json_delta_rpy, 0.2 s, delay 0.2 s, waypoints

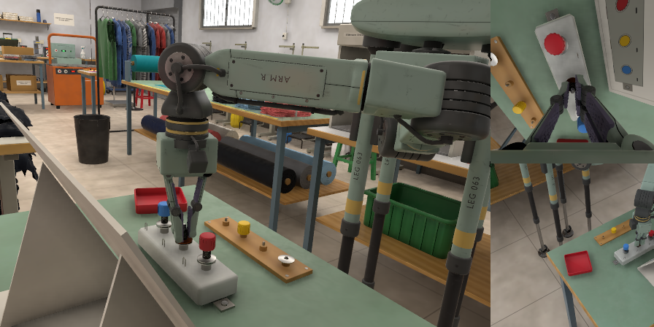R 723 -183 874, 0 1 -100, 84 -54 0, 10. Camera 1133 233 1143, -77 -58 -27, -61 79 7

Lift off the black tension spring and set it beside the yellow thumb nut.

{"arm": {"position": {"x": 0.0, "y": 0.0, "z": 10.9}, "rotation": {"roll": -0.4, "pitch": 0.2, "yaw": -0.2}, "grip": 0.06}}
